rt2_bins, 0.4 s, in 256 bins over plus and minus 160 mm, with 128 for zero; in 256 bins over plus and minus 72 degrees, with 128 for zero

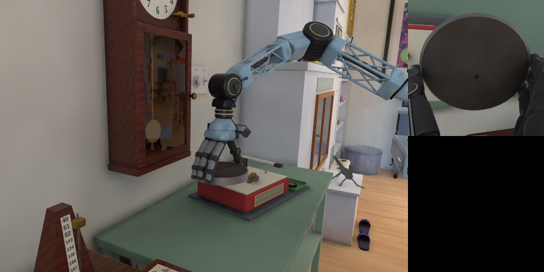R 706 392 913, 0 3 -100, 30 95 3, 152, tips 0 -101 170, 30 95 175, 0 100 172, -30 95 176. Camera 333 1314 1220, 42 -89 -19, -90 -43 2

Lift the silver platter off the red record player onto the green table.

0 126 201 116 128 128 128 0 128 127 128 128 128 128 128 127 129 128 128 128
